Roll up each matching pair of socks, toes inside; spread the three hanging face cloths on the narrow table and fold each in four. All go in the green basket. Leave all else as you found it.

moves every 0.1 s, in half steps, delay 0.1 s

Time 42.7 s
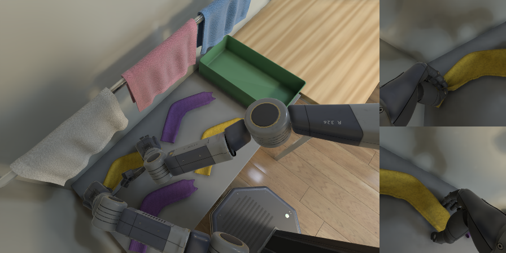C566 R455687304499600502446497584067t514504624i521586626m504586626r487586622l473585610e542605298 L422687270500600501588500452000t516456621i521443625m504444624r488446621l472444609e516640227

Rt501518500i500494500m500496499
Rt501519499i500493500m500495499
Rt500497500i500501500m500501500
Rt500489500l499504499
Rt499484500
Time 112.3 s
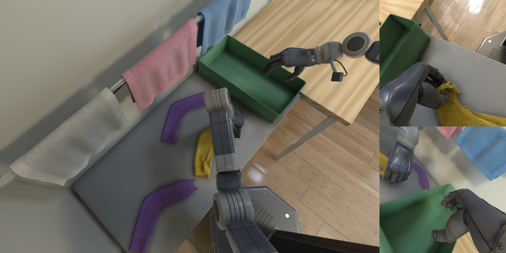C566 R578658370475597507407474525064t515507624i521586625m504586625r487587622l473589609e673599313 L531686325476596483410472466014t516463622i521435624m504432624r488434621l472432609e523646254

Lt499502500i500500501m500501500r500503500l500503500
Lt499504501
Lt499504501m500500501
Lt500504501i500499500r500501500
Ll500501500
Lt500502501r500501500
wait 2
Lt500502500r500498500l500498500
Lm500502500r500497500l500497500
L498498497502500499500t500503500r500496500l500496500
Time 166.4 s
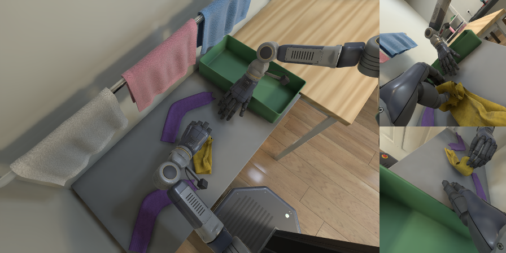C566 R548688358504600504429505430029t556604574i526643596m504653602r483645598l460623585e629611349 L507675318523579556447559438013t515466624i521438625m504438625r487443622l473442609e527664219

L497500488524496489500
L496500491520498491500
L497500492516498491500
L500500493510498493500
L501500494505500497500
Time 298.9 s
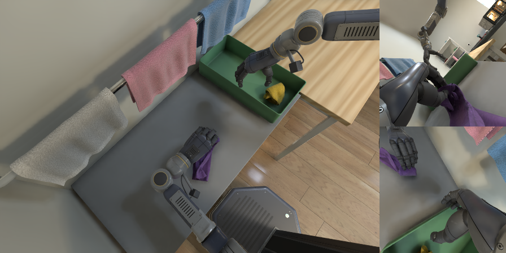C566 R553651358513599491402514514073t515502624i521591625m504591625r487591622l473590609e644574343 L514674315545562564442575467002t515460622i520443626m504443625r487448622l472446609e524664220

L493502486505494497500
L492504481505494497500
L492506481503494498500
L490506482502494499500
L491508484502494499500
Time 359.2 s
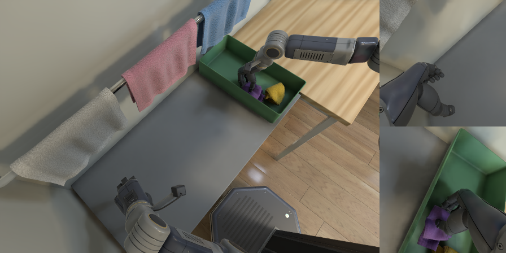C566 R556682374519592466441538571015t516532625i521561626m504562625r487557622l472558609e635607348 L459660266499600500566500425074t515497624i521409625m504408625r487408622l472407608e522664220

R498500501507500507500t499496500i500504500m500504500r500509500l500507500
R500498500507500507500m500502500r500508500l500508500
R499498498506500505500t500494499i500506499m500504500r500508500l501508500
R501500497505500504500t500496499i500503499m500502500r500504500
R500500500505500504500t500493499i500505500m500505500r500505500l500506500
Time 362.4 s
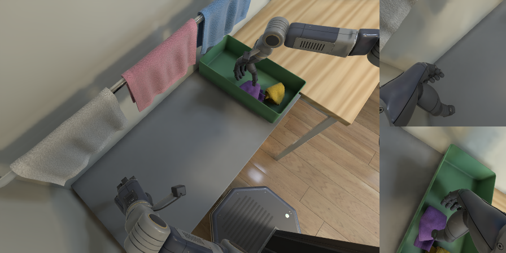C566 R553673377520591464441540570064t515507624i521586625m504587625r487587622l472589609e632603350 L459660266499600500566500425074t515497624i521409625m504408625r487408622l472407608e522663220

R502476496503504501500 L504494502503490498500
R502462496504506502500 L505490507502486496500
R503452493505506504500 L507488510504482495500
R503450491505508504500 L509486513507478495500
R502450492506510505500e518472495 L509484513507476495500t500499500i500501500m500501500r500501500l500501500
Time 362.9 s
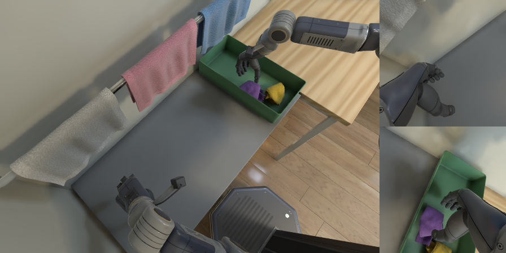C566 R554663376516593467444536575064t515507624i521586625m504587625r487587622l472589609e635598349 L461658268503600504577500436074t515497624i521409625m504408625r487408622l472407608e522663222

R502458492503512512500 L509484513511480495500
R500470493501514519500t500502500i500499500r500499500l500499500 L508486512518486495500r500502500l500501500
R498476489499514523500t500501500m500499500l500501500 L510488510522488493500t500495500i500504500m500501500
R497480485499514523500l500499500 L510486510523488491500t500498500i500503500m500503500r500502500l500499500
R493482483499514523500 L508486509523488494500t500495500i500503500m500502500
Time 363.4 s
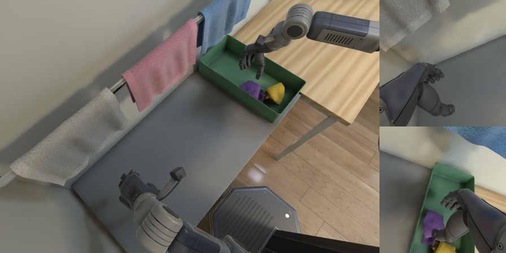C566 R553655373493594467450526582062t515508624i521586625m504586625r487586622l473589609e644598345 L463653274507597523587505450067t515494624i521412625m504411625r487411622l473411609e524664222

R490484482497514524500t500501500i500499500r500499500l500498500 L507488510523490494500t500499500m500503500r500502500l500499500
R488486479497514524500t500506500i500497500m500499500 L508488512523490494500
R487486477499514523500t500502500i500498500m500498500r500498500l500499500 L508490512523490494500t500499500i500502500m500503500r500503500l500501500
R487488477499514523500t500504500i500497500l500499500 L508490509524490493500t500495500i500503500m500501500l500501500
R486490476497514524500t500499500i500499500m499500500 L508488509524488493500t500498500m500502500r500503500
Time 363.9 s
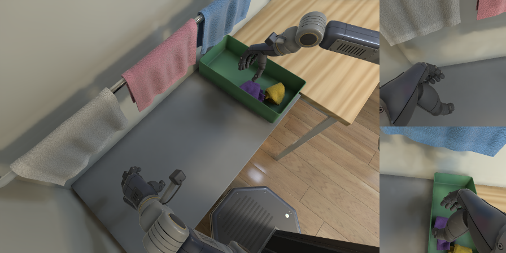C566 R549651369470590467456518588057t515512624i521583625m504584625r487585622l473587609e651605339 L465650278509590543591510460062t515491624i521415625m504414625r487414622l473414610e528665217

R485490474499514523500m500499500l500499500e516530477 L508488509522488493500t500496500i500503500l499499499
R483490475499514523500t500499500m500498500r500499500l500499500e516528477 L510490510522490493500t500499500i500501500m500503500r500502500l499498499
R483490475500512524500e514536474 L511490509523490494500t500496500i500503500m500501500l499499499
R485492474500514524500m501500500r500498500l500499500e512540472 L511490509523488494500t500499500i500501500m500503500r500502500l499497499
R485490474497514524500t500501500i500499500m500499500 L511490509524488493500t500496500i500503500m500501500l499499498
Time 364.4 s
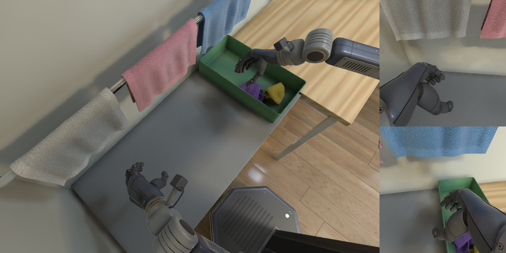C566 R543648363446579471465510593056t515511624i521582625m504583625r487583622l473585609e656615331 L468647282509578562595511472055t515487624i521418625m504416625r487416622l473418611e533666210

R485488474497514524500l500499500 L514490510523490494500t500501500i500501500m500503500r500502500l499496498
R486490476499514523500t500505500i500497500m500498500 L514490510523490494500t500501500l499500499
R486490476499514523500t501500500i500499500m500499500r500499500l500499500 L516490509523490494500t500501500m499500500r500502500l500500499
R485488474499514523500t500504500i500497500m500498500 L517490510523490494500m500501500l500502500
R486488473499514523500t500501500i500499500m500499500r500498500l500499500 L517492510524488493500
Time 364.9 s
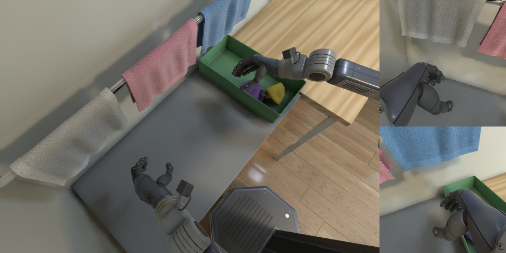C566 R538645356427564478476506597052t515514624i521580625m504581625r487582622l473583609e656630321 L472644286506562578598511484053t515487624i521419625m504418625r487419622l473417609e538667200

R485490474497512524500t499500500m500499500 L517492510523488491500t500495500i500503500l500501500
R484490472497512524500t500500499l500499500 L517492510522490493500t500499500i500501500m500502500r500501500l500501500
R484490472499514523500t500499500m500499500 L518492512523490494500t500496500i500502500m500501500
R484488472500514524500t500501500r500499500l500499500 L520492511523488494500t500501500i500500501r500502500l500501500
R484490472499514523500i500499500m500499500l500499500e475544439 L520492511523488494500i500501500m500501500
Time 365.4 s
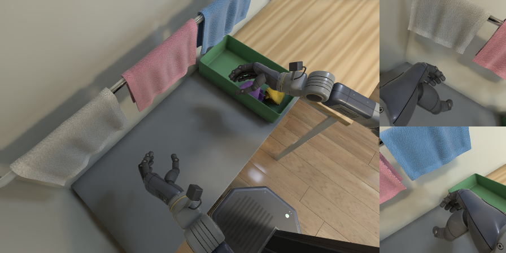C566 R533641350412545488488503599050t515514624i521579625m504580625r487580622l473582609e650648304 L476641290499544590600506497048t515484624i521421625m504420625r487420622l472418609e541665190

R484490472499514523500r500498500l500499500e493516468 L520490511524490493500t499500500m499500500l500501500
R481490472499514523500t500505500i500497500m500498500l500499500e507496495 L521492513524490493500m500501500l500501500
R481492472499514523500t501500500i499500500m500499500l500499500e506492505 L521492513523488494500t500499500r500501500l500501500
R482492471499514523500t500504500i500498500m500498500l500499500e501498504 L522492511522488493500t501495500i500503500m500501500l500501500
R482490471499514523500t500499500i500499500m500499500r500499500l500499500e490508500 L522492511522490493500t500499500i500501500m500502500l500501500
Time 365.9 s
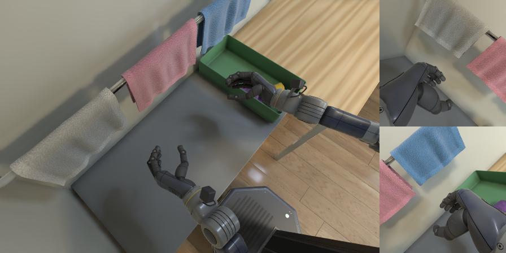C566 R528638343403525500501504600046t515517624i521578625m504578625r487578622l472581609e650649300 L482638294492524597600500509047t515484624i521422625m504421625r488421622l472419609e542664185

R484490472499512523500i500499500l500499500e487512495 L521492510522490493500t500496500i500502500m500501500
R486490476499510520500e484514494 L518492509518492495500t500501500i500499500m500501500
R488492482500508514500e484512494 L515496507515494497500
R491494487500506510500e487510495 L509496503511496498500t500502500
Re493504497
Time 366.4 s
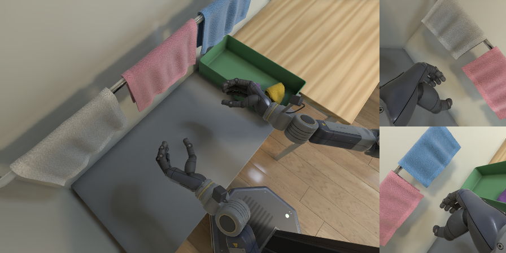C566 R524636337401509508509506599045t515517624i521577625m504577625r487578622l472580609e645653299 L486636297486509599599494515045t515483624i521423625m504423625r488422622l472420609e542664184

L503498498
hold
hold
hold
hold
R496494505501500502500t500501500m500499500r500499499l500499500e492502510 L492492503i500501500m500501500r500501500l500501500
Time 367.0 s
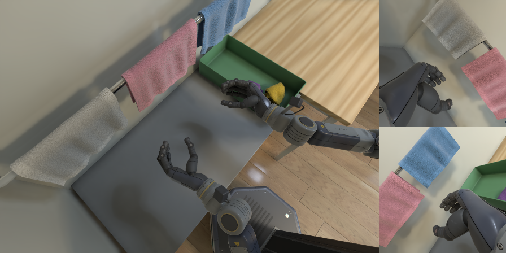C566 R524636337401508508509506599045t515517624i521577625m504577625r487578622l472580609e645653299 L486636297486509599599494515045t515483624i521423625m504423625r488422622l472420609e542664184

R487486513t500500501m499500500r500498500l500498500e485504520 L482486510503500501500i500499500m500500501r500503500l500502500
R480480524502498503500t500505500i500498500m500499500e475504531 L470478516504500502500t500495500i500502500m500501500
R473476531503498505500t500503500i500497500m500497500r500498500l500497500e472502541 L463472520503502505500t500497500i500503500m500503500r500503500l500503500
R469472536503498505500t500504499m500498500l500498500e465504538 L461468524503504505500t500497499i500502500m500502499
R469470536505498504500t500501500i500497500m500497500r500497500l500498500e461506532 L459466525505504504500t501493499i500504500m500503500r500502500l500503500
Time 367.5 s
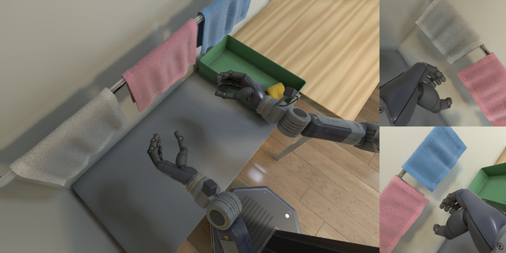C566 R516629346400504507507504600039t515521624i521574625m504575625r488575622l472576609e638654307 L477629303487505599599496513039t515479624i521425625m504425625r488425622l472424609e539666194

R469472533505498504500t500503500i500499500m500499500r500498500e462506529 L462470526505502504500t500499500i500501500m500501500
R470476530503498505500t500507499i500497500m500498500r500498500l500498500e464502529 L465476526505502504500t500496500i500502500m500501500r500502500
R472480526503500505500t500501500i500499500m500499500l500499500 L472478526503500505500t500501500
R474482522504500502500l500499500 L475482524502500503500t500496500i500503500m500502500
R475486520504500502500m500499500 L477486520502500503500t500501500i500501500m500501500
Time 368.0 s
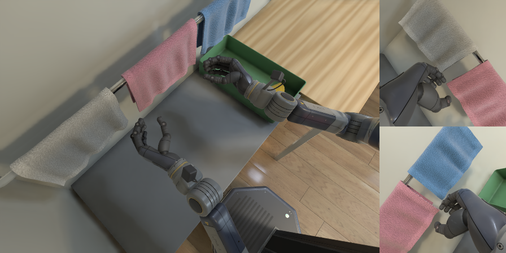C566 R508624354400501505505500600034t515523624i521572625m504573625r488573622l472575609e629654315 L468623311489501599599499511032t515475624i521429625m504427625r488428622l472425609e533667207

R478488517 L479490519t500496500i500502500m500502500
R480492514t500499500e473506504 L484492518503500501500t500503500i500499500m500501500
R482494512e473508499 L488492518
R485494506501500502500e479504505 L493494515i500499500
R487494499e484500509 L499496513
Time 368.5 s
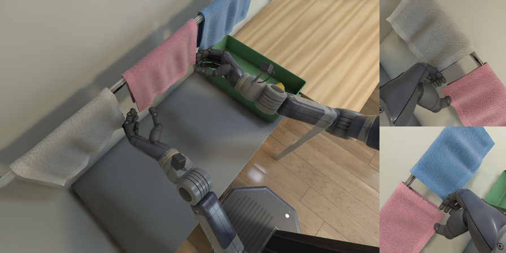C566 R502622357400500505505500600035t515522624i521572625m504572625r488573622l472575609e622655318 L464621316488500599599500512034t515477624i521428625m504428625r488428622l472425609e530666213

R487494492e483498507 L506496513
R485494486e482500505 L512494514
R484496484e481502504 L516494516
R484498484e482502502 L516496516
R486498483e484502501 L516498513
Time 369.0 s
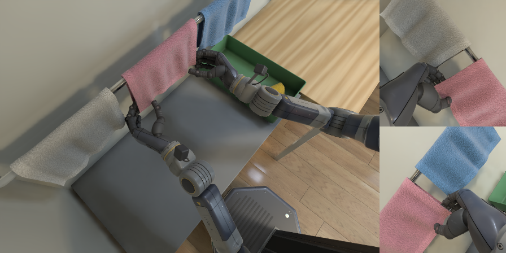C566 R498621354400500505505500600035t515522624i521572625m504572625r488573622l472575609e617655319 L467620321488500599599500512035t515478624i521428625m504428625r488428622l472425609e529665216

R490498485e486502500 L514500510
R492498488e490500500 L509500506
R494498492e493500500 L507498503
R498500494e496500501 L503498501
hold
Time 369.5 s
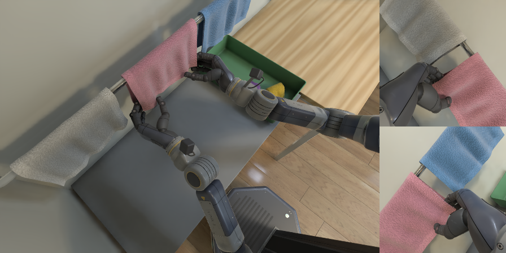C566 R496621352400500505505500600035t515522624i521572625m504572625r488573622l472575609e615655319 L469620323489500599599500511035t515478624i521428625m504428625r488428622l472425609e529665217

hold
hold
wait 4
Rt500503500i500499500r500494500l500494500 Lt500498500i500501500r500506500l500506500
R502498499t500507499i500497500m500498500 Lt500493499i500504499m500502499
Rt500501500i500499500m500499500r500500499l501500500 Lt501488498i500506499m500503499
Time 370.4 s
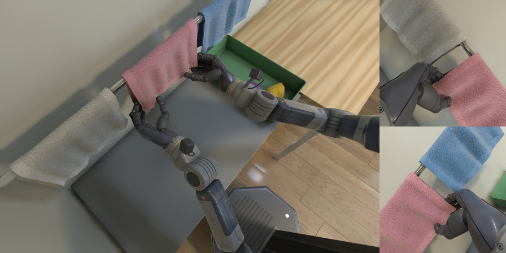C566 R496621352400500505505500600033t515523624i521571625m504572625r488570622l472572609e615655319 L469620323488500599599500512033t515477624i521429625m504428625r488430622l472428609e529665217

R502498499t500498500r500503500l500503500 Lt501489498i500506499m500504499l500502500
R502498499t500500501i500499500r500498500l500498500 Lt501489497i500506499m500504499r500501500l500502500
R503498501t500506499i500496499m500498499r500495500l500495500 L498498497t500493499m500504500r500502500l500503500
R503498501t500502500i500498500m500498500r500498500l500498500 Lt500493498i500504499m500504500r500503500
R504498502t500503499i500499500r500497500l500497500 L498498497i500504500m500503500r500503500l500503500
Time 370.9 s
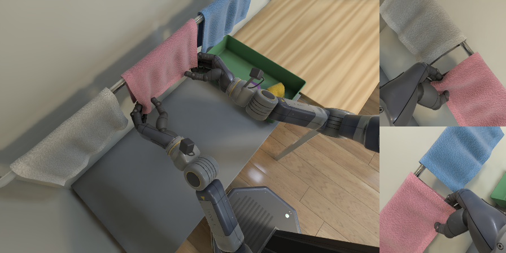C566 R496621353400500505505500600026t515527624i521568625m504570625r488566621l472568609e616655319 L468620323488500599599500512011t516462621i521437624m504434624r488435622l472433609e529665217

R504498502t501506499i500497500m500498500 L498500497t500495499i500504500m500503500r500504500l501503500
R504498502t500502500i500496500m500495500r500498500l500498500 L497500495i500504500m500503500l501503500
R504498502t500502501i500496500r500497500l500497500 Lt500496500m500503500r500503500l500503500
Rt499501501i500496500m500496500 L499498496t500496499i500504499m500503500r500503500l500503500
R504498499i500496500m500495500r500496500l500496500 L499498496t500495499i500505499m500503500r500503500l500503500
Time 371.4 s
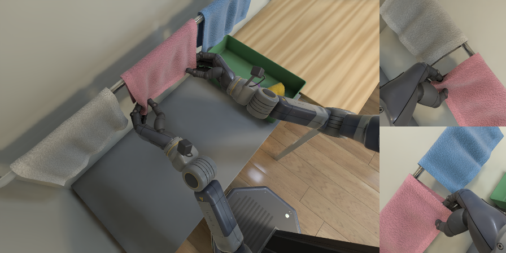C566 R497621354400500505505500600019t515530624i521564625m504565625r488564622l472565609e616655319 L468620322488500599599500512002t517457621i521441624m504439624r488440622l472437609e529665217

R504498499t500503500i500496500 L499498496m500503500r500503500l500503500
R503498501t500504500i500496500m500496500r500495500l501496500 L499498496t500495498
R503498501t500501500i501500500m500501500r500495500l501495500 L499498496t500494498i499507498m500503499r500502500l500503500
Rt500506498i500498499m500499499r500495500l500495500 L499500496t500493498r500502500
R503498498t501512496i500494498m500497499l500496500 L499500496
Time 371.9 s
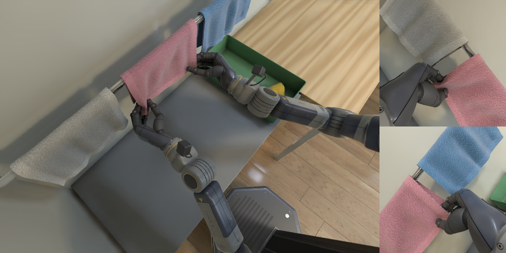C566 R498621354400500505505500600011t515534624i521559625m504561625r488557622l473559609e617655319 L467620322489500599599500511001t517457621i521441624m504442624r488443622l472442609e529665217

Rt502516494i499491497m500494498r500498500 L499498496m500503500
Rm500496499 Lt500493497r500501500l500501500
Rt501510496 Lt500492497i500508498m500503499
Lr500502500l500501500
Rm500499500 Li500508498m500503499l500501500
Rt501510496r500499500 Lt500491497i500509497l500501500
R503498498l500499500
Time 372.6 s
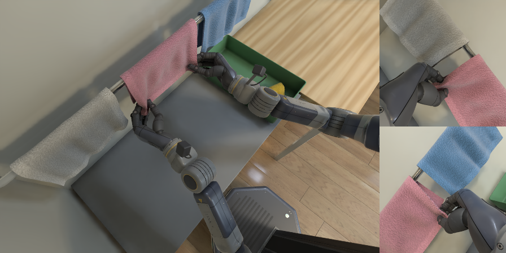C566 R498621354400500505505500600000t515541622i520556624m504556624r488554622l473556609e617655319 L467620322488500599599500511000t517457622i521442625m504444624r488446622l472444609e529665217

Lm500503499l500501500
R502500499 Lt500490496r500501500
hold
L499500496i499509497
Lm501503499
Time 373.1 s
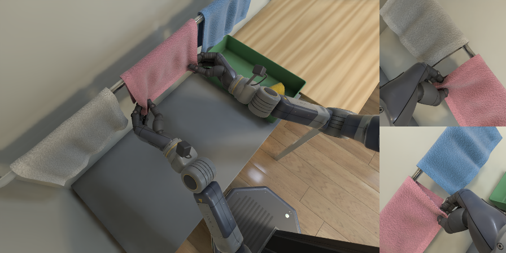C566 R498621354400500505505500600000t515541622i520556624m504556624r488554622l472555609e617655319 L467620322489500599599500511000t517457622i521442625m504444624r488447622l472445609e529665217

hold
Rt501511496i500493498 L502498496l500501500
R505496494498500497500 L505498494496500498500
R512494489494500495500m500498499 L509496489494500495500
R519492482492500491500m500498500 L516494482492500491500
R524492474489500488500r500499500e510482525 L524496474489500488500
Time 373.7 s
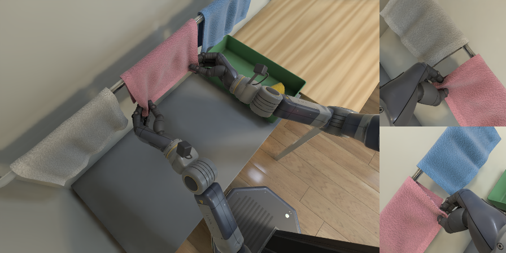C566 R500620353400503505505503600000t515541622i521556624m504555624r488554622l472555609e619653321 L468620320489503599599497512000t517457622i521442625m504444625r488447622l472446609e529665216

R529490471485500486500e510478529 L529494471485500486500
R532490469483500482500l500499500e505476528 L533494467483500482500
R534492465482500481500i500492498e500478529 L537494465482500481500t500489496
R536494464482500481500e496478529 L536494464480500482500
R537494462482500481500t502512496m500498499e492478527 L536492464480500482500
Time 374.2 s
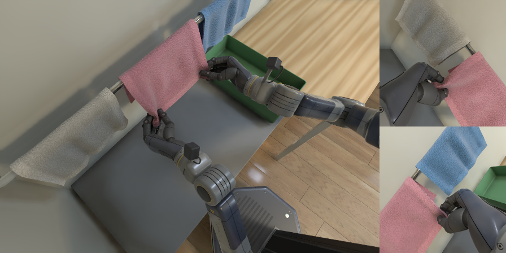C566 R508619345402519504507517598000t515541622i521556625m504555624r488553622l472554609e620648328 L477619312490520598598483513000t516457622i521442625m504444625r488447622l472446609e528665219

R539494461481500479500r500499500e486476529 L537494462481500479500i500510497r500501500
R539494461481500479500l500499500e480476531 L539494461481500479500m500504498
R537494462482500481500t502513495i499492497m501497499e476474529 L537494462480500482500
R536496464483500482500r500499500e475476527 L536496464480500482500l500501500
R534498465483500482500e474476525 L534498465483500482500
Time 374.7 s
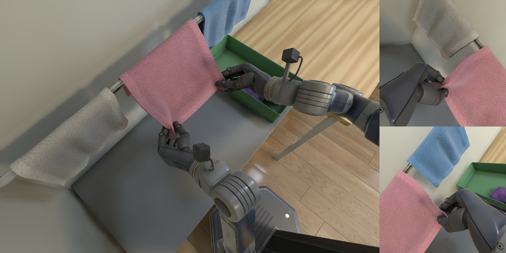C566 R519619335407538499512532594000t515542623i522556625m504555624r488552622l472554609e615641336 L488618302495538592593468518000t516458623i522443626m504445625r488448622l472446609e526661230

R531498467484500484500m500497499 L533500467484500484500
R529498468487498485500 L530498470485500486500
R525500473488500486500 L524496474489500488500e542482544
R521502478490500490500 L519498478492500491500e589480546
R521502481492500491500e493480515 L521502481490500490500e606474541
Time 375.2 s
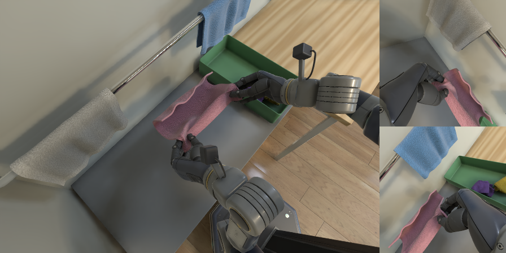C566 R528619327414550493517542589000t515542623i522556625m504555624r488551622l472553609e608637340 L496619294502550587588458522000t516458623i522443625m504445624r488448622l472447609e535657241

R521502481490500490500e494474519 L521504478489500491500e601466538
R520502479490500490500e500464524 L521506478489500491500e592460532
R514502481492500491500t502513495e508458526 L516506482490500490500e572464524
R510502486493500493500e511464519 L511504485493500493500e546470514
R506500491i499491497e507480510 Le523484509
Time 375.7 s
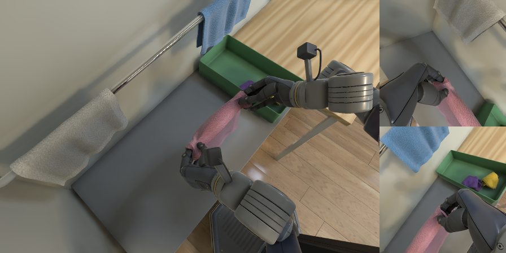C566 R533620322418557489521548585000t515542623i522556625m504555625r488551622l472553609e608628346 L502620289507557582584452526000t516458623i522443625m504445624r488448622l472447609e556647249

L501498494499498498500
Rl500499500 L501498497
L501498497500500500500
hold
hold
